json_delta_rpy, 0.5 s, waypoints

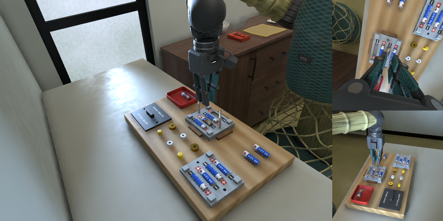R 721 123 150, 0 0 -100, 98 19 0, 15. Camera 982 591 504, -22 -77 -60, -93 35 -11

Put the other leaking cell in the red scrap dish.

{"arm": {"position": {"x": 0.2, "y": -0.3, "z": -83.7}, "rotation": {"roll": 0.1, "pitch": -0.2, "yaw": 0.0}}}
